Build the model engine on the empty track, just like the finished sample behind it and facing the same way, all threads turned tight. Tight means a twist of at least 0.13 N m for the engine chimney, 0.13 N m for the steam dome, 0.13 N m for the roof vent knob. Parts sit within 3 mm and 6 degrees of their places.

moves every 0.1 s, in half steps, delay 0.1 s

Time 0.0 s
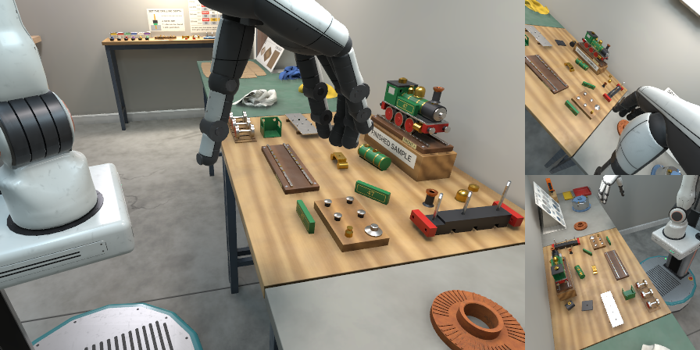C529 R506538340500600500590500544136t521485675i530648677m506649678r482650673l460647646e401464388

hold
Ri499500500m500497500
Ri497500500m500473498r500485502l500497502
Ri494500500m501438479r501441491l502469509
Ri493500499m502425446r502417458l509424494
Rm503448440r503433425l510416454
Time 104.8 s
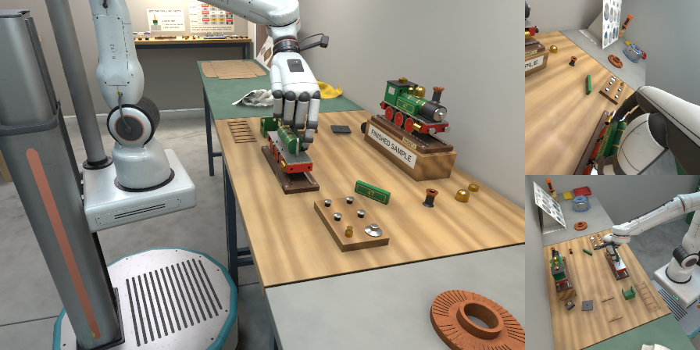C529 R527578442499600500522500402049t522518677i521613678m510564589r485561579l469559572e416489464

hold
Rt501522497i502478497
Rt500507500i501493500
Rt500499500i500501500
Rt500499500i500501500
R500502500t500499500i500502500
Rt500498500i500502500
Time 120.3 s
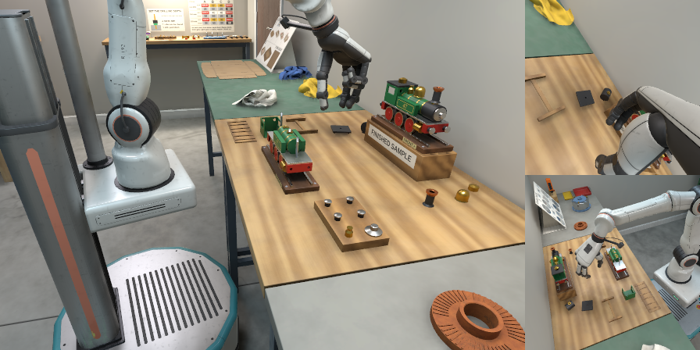C529 R557566477501598482582510557060t522522677i533603678m509604678r486557593l469556584e429489465

R525496523497464500500t500509499i500494499m500493499r500501497l501500498
R526496525499464502500t500503500i500501500m501500500r500500501l501500500
R526498525499464502500t500508499i500498500m500498499r500500499l500500499
R525498523497466500500t500499500i500503500m500503500r500500502l500500501
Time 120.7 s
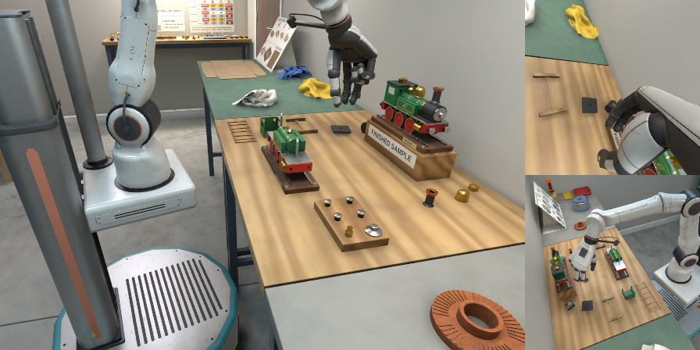C529 R564566483507598480560512579047t522531676i533600678m509600678r486557593l470556584e442492465

R525496523497464500500i500502500l500500501
R523496522498464499500
R525498521498466499500
R525498523497466500500
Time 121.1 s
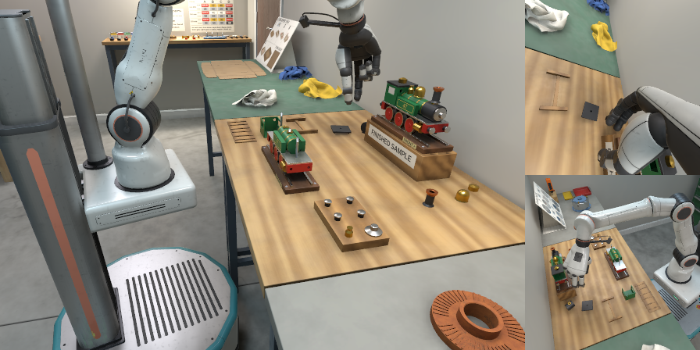C529 R569565488512597480539514591049t522531676i534602678m509602677r486557594l470556585e450495466

R526502525497464500500
R523504522497464500500
R522508521498466499500
R520510519498470499500
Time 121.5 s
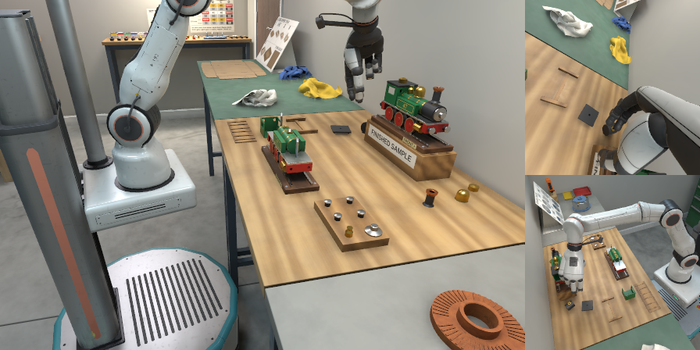C529 R575566493517597481512517598050t522531676i534602678m509602677r486557594l470556585e462501467

R515508513498478499500
R511506509500484500500
R503500505
hold
